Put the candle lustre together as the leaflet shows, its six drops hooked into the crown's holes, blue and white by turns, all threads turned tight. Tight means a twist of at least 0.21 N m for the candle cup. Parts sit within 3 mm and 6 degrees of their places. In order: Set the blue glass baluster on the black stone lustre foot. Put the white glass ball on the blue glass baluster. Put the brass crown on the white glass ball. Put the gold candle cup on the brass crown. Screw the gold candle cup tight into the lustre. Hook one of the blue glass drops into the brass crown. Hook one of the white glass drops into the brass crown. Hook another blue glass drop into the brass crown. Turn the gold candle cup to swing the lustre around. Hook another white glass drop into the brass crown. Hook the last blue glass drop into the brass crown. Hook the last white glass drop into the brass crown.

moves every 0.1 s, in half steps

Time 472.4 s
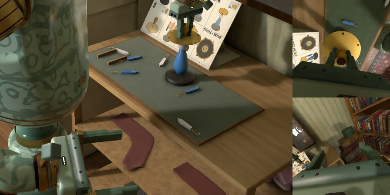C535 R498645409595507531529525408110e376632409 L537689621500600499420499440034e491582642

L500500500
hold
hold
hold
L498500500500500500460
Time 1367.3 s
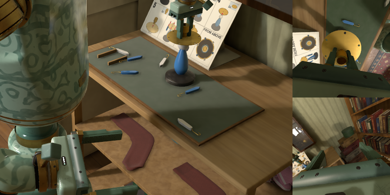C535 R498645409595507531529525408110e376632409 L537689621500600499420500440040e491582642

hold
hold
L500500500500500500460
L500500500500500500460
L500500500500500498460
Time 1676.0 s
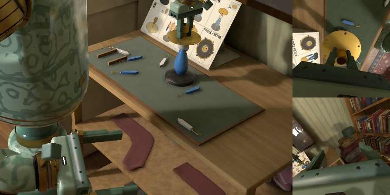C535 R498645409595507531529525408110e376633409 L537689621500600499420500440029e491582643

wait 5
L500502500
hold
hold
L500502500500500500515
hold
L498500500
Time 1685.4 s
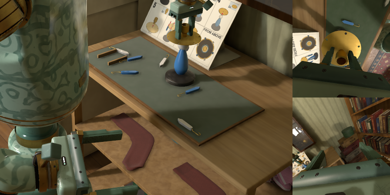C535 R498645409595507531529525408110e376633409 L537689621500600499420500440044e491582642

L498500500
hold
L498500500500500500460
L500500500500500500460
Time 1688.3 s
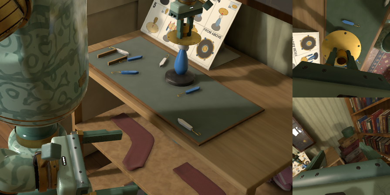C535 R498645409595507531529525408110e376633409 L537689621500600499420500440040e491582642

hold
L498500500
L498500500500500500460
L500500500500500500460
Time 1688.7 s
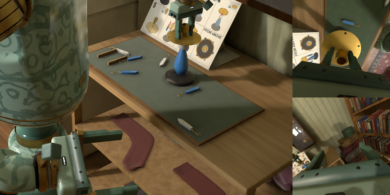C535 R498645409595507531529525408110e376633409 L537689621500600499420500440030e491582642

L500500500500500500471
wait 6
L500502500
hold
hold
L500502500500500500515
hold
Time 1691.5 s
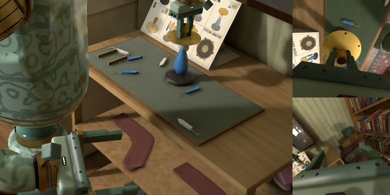C535 R498645409595507531529525408110e376633409 L537689621500600499420499440029e491582642

hold
L500502500500500500515
hold
hold
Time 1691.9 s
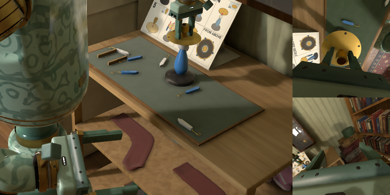C535 R498645409595507531529525408110e376633409 L537689621500600499420499440044e491582642

L498500500
L498500500500500500460
L500500502500500500460
L500500500500500500471
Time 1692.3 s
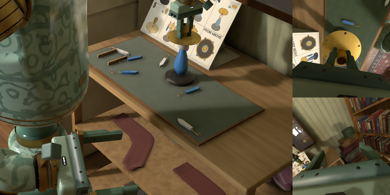C535 R498645409595507531529525408110e376633409 L537689621500600499420499440029e491582642

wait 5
L500502500
hold
hold
L500502500500500500515
hold
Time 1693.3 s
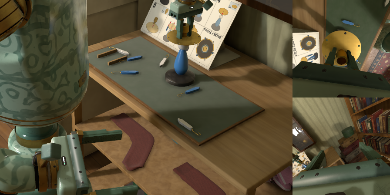C535 R498645409595507531529525408110e376633409 L537689621500600499420500440043e491582642

L498500500
hold
hold
L500500500500500500460
L500500500500500500460
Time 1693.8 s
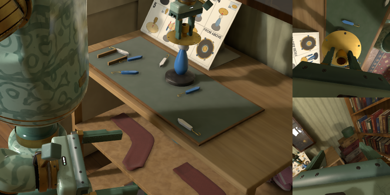C535 R498645409595507531529525408110e376633409 L537689621500600499420500440029e491582642

L500500500500500500471
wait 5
L500502500
hold
hold
L500502500500500500515
hold
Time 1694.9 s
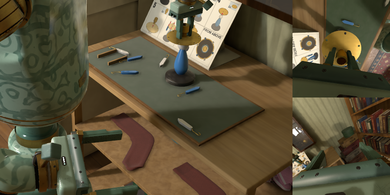C535 R498645409595507531529525408110e376633409 L537689621500600499420500440043e491582642

L498500500
L498500502
hold
hold
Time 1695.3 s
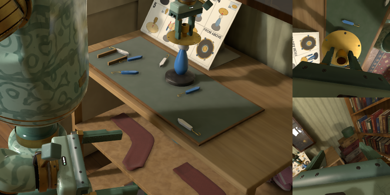C535 R498645409595507531529525408110e376633409 L537689621500600499420500440044e491582642

L500500500500500500460
L500500500500500500460
L500500500500500500471
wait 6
L500502500
hold
hold
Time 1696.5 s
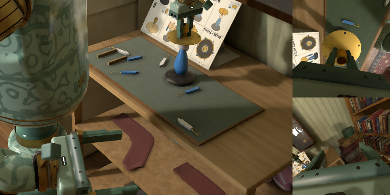C535 R498645409595507531529525408110e376633409 L537689621500600499420500440029e491582642

L500502500500500500515
hold
L500500500
hold
hold
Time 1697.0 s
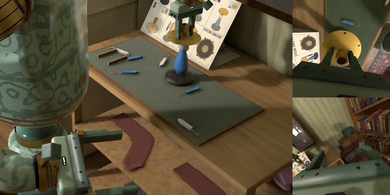C535 R498645409595507531529525408110e376633409 L537689621500600499420500440044e491582642

L500500500500500500460
L500500500500500500460
L500500500500500500465
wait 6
L500502500
hold
hold
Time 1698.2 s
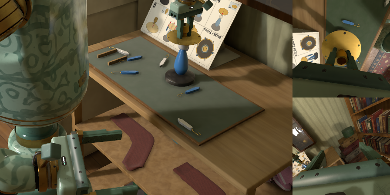C535 R498645409595507531529525408110e376633409 L537689621500600499420500440029e491582642

L500502500500500500515
hold
L500500500
hold
hold
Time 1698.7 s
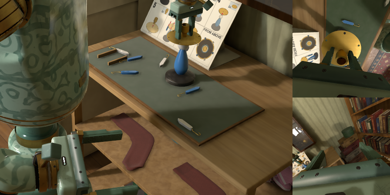C535 R498645409595507531529525408110e376633409 L537689621500600499420500440044e492582642

L498500500500500498460
L500500500500500500460
L500500500498500500471
hold
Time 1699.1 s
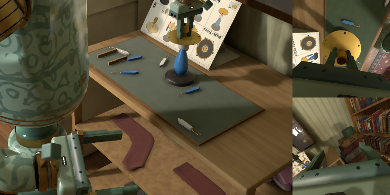C535 R498645409595507531529525408110e376633409 L537689621500600499420500440029e491582642

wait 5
L498502500
hold
hold
L498502500500500500515
hold
L500500500
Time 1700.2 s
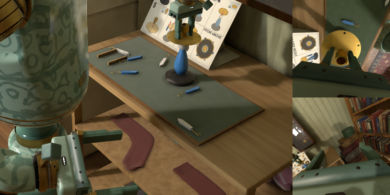C535 R498645409595507531529525408110e376633409 L537689621500600499420500440044e491582642

L500500502
L500500502500500500460
L500500500500500500460
L500500500500500500471
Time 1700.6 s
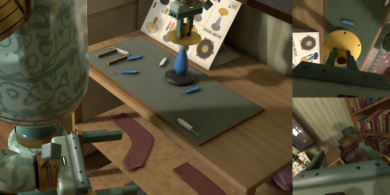C535 R498645409595507531529525408110e376633409 L537689621500600499420500440029e491582642

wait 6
L500502500
hold
hold
L500502500500500500515
hold
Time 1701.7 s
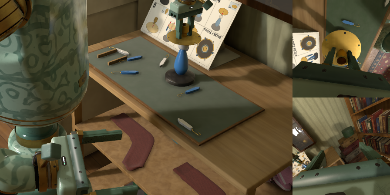C535 R498645409595507531529525408110e376633409 L537689621500600499420500440043e491582642

L500500500
hold
hold
L498500500500500500460
L498500500500500500460
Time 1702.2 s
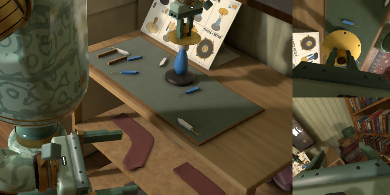C535 R498645409595507531529525408110e376633409 L537689621500600499420500440029e491582642

L500500500500500500471
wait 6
L500502500
hold
hold
hold
L500502500500500500515
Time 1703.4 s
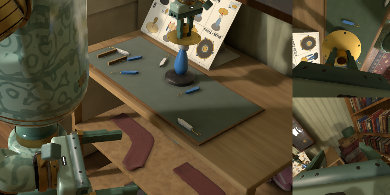C535 R498645409595507531529525408110e376633409 L537689621500600499420500440029e491582642

L500500500
hold
hold
L498500500500500500460
L498500500500500500460
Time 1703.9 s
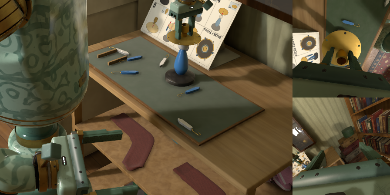C535 R498645409595507531529525408110e376633409 L537689621500600499420500440033e491582642

L500500500500500500467
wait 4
L500502500
hold
hold
L500502500500500500515
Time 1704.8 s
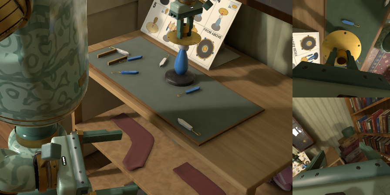C535 R498645409595507531529525408110e376633409 L537689621500600499420500440029e491582642

hold
hold
L498500500
L498500500500500500460
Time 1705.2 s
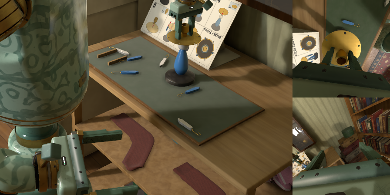C535 R498645409595507531529525408110e376633409 L537689621500600499420500440043e491582642

L500500500500500500460
L500500500500500500470
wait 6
L500502500
hold
hold
hold
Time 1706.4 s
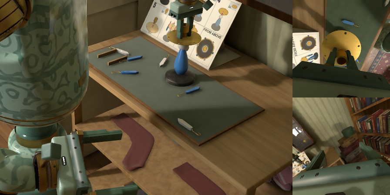C535 R498645409595507531529525408110e376633409 L537689621500600499420500440029e491582642

L500502500500500500515
hold
hold
hold
L498500502500500500460
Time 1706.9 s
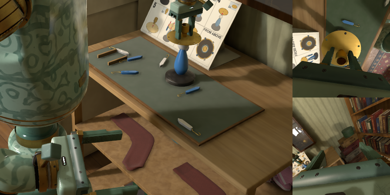C535 R498645409595507531529525408110e376633409 L537689621500600499420500440044e492582642

L498500502500500500460
L500500500500500500460
L500500500500500500490
L500500500498500498490
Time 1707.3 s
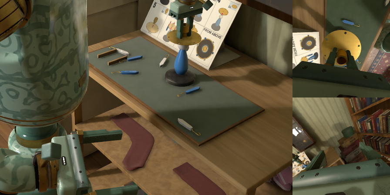C535 R498645409595507531529525408110e376633409 L537689622500600499420500440029e491581642

L500500500498500500490
L500500500500500500500
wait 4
L500502500
hold
hold
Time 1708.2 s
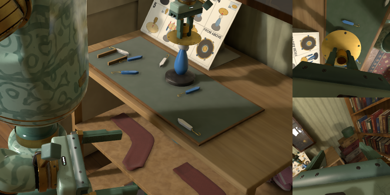C535 R498645409595507531529525408110e376633409 L537689621500600499420500440029e491582642

L500502500500500500515
hold
L500500500
hold
L500500500500500500460
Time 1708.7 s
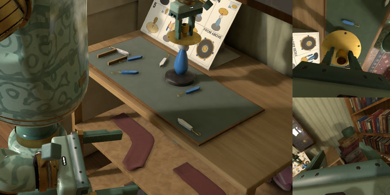C535 R498645409595507531529525408110e376633409 L537689621500600499420500440044e491582642

L500500500500500500460
L500500500500500500460
L500500500500500500490
L500500500500500500490
L500500500500500500490
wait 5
L500502500
hold
hold
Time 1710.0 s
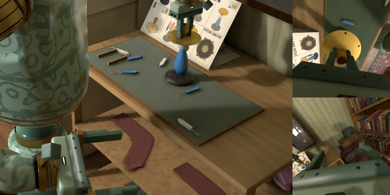C535 R498645409595507531529525408110e376633409 L537689621500600499420500440029e491582642

L500502500500500500515
hold
hold
L498500500
L498500500500500500460
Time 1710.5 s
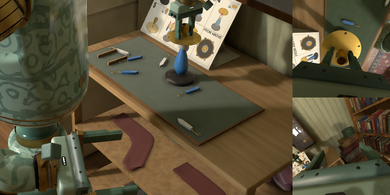C535 R498645409595507531529525408110e376633409 L537689621500600499420500440044e491582642

L500500500500500500460
L500500500500500500460
L500500500500500500490
L500500500500500500490
L500500500500500500490
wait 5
L500502500
hold
hold
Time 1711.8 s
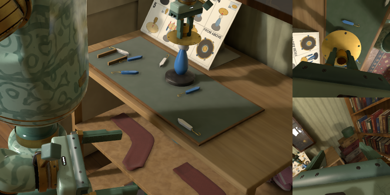C535 R498645409595507531529525408110e376633409 L537689621500600499420500440029e491582642

L500502500500500500515
hold
hold
L498500500
L498500500500500500460
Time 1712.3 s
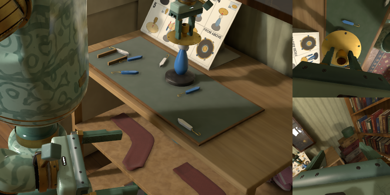C535 R498645409595507531529525408110e376633409 L537689621500600499420500440044e491581642

L500500500500500500460
L500500500500500500460
L500500500500500500490
L500500500500500500490
L500500500500500500490
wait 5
L500502500
hold
hold
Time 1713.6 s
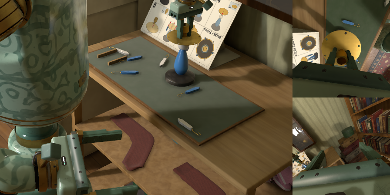C535 R498645409595507531529525408110e376633409 L537689621500600499420500440029e492582642

L500502500500500500515
hold
hold
hold
L498500500500500500460
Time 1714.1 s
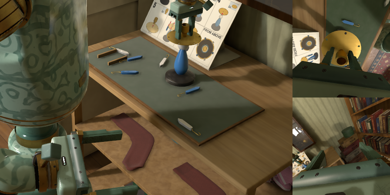C535 R498645409595507531529525408110e376633409 L537689621500600499420500440044e492581642

L498500500500500500460
L500500500498500500467
hold
hold
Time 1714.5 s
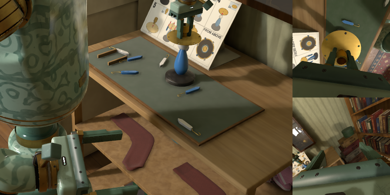C535 R498645409595507531529525408110e376633409 L537689621500600499420499440029e491582642

L500500500500500500500
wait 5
L500502500
hold
hold
L500502502500500500515
hold
hold
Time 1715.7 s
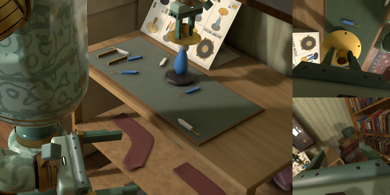C535 R498645409595507531529525408110e376633409 L537689621500600499420499440044e491582642

L498500500
L498500500500500500460
L500500500500500500460
L500500500500500500468
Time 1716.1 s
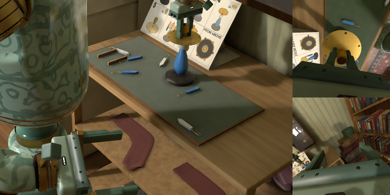C535 R498645409595507531529525408110e376633409 L537689621500600499420500440029e491581642

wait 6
L500502500
hold
hold
L500502500500500500515
hold
hold
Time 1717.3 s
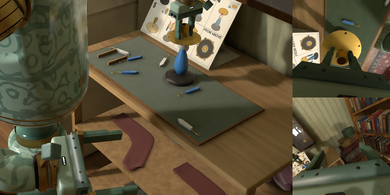C535 R498645409595507531529525408110e376633409 L537689621500600499420500440044e492582642

hold
L498500500500500500460
L498500500500500500460
L500500500500500500471
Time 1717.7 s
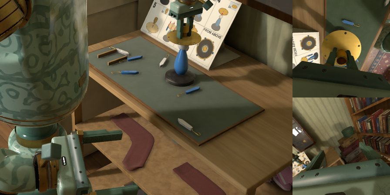C535 R498645409595507531529525408110e376633409 L537689621500600499420500440029e491581642

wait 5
L500502500
hold
hold
L500502500500500500515
hold
hold
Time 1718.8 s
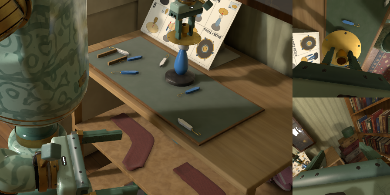C535 R498645409595507531529525408110e376633409 L537689621500600499420500440044e492581642

hold
L498500500500500500460
L498500500498500500460
L500500500498500500471
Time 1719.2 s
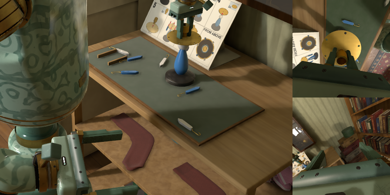C535 R498645409595507531529525408110e376633409 L537689621500600499420499440029e491581642

hold
L500500500500500500500
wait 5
L500502500
hold
hold
L500502500500500500515
hold
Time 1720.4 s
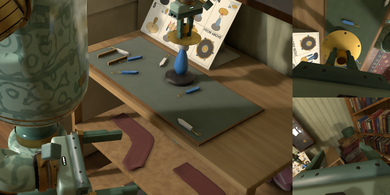C535 R498645409595507531529525408110e376633409 L537689621500600499420500440029e491582642

hold
L498500502
L498500502500500500460
L500500500500500500460
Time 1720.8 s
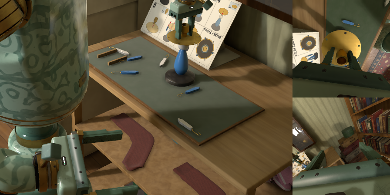C535 R498645409595507531529525408110e376633409 L537689622500600499420500440029e491581642

L500500500500500500471
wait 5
L500502500
hold
hold
L500502500500500500515
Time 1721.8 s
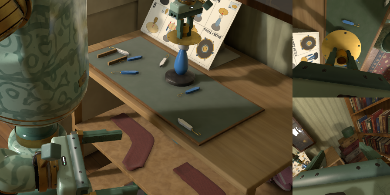C535 R498645409595507531529525408110e376633409 L537689622500600499420500440029e491581642

hold
hold
hold
L500500500500500500460
L500500500500500500460
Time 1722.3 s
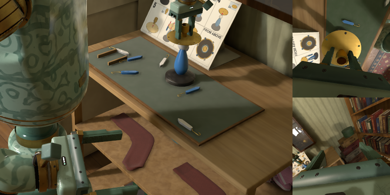C535 R498645409595507531529525408110e376633409 L537689621500600499420500440035e492581642

L500500500500500500465
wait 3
L500502500
hold
hold
L500502500500500500515
hold
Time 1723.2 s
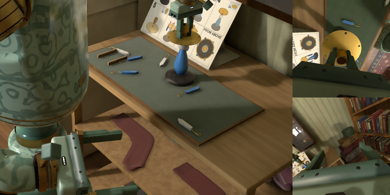C535 R498645409595507531529525408110e376633409 L537689621500600499420500440029e492581642

L500500500
hold
L500500500500500498460
L500500500500500500460
